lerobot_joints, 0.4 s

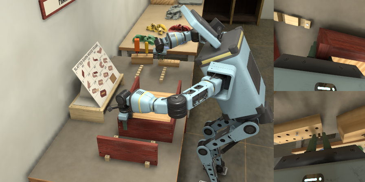R joints 115 43 -96 76 61 -92 -65, 620 -421 55, 9 -50 -86, 98 17 0, 20. L joints 122 71 -99 83 -88 83 21, 511 529 73, 0 0 -100, 17 -99 0, 19. Torso joints 367. Base. Camera -59 1610 1117, 35 -76 -55, -92 -39 -3
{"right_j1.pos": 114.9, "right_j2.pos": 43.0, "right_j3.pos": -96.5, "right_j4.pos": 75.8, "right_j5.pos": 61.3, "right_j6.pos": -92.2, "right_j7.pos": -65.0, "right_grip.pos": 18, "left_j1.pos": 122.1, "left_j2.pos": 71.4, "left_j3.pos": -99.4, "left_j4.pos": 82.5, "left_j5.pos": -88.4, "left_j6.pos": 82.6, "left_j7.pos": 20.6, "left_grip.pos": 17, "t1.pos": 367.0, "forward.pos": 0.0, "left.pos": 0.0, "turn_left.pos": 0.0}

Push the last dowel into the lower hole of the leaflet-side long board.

{"right_j1.pos": 114.8, "right_j2.pos": 43.0, "right_j3.pos": -96.5, "right_j4.pos": 75.7, "right_j5.pos": 61.2, "right_j6.pos": -92.0, "right_j7.pos": -64.9, "right_grip.pos": 0, "left_j1.pos": 122.1, "left_j2.pos": 71.3, "left_j3.pos": -99.4, "left_j4.pos": 82.3, "left_j5.pos": -88.3, "left_j6.pos": 82.5, "left_j7.pos": 20.4, "left_grip.pos": 0, "t1.pos": 367.0, "forward.pos": 0.1, "left.pos": -0.1, "turn_left.pos": 0.0}
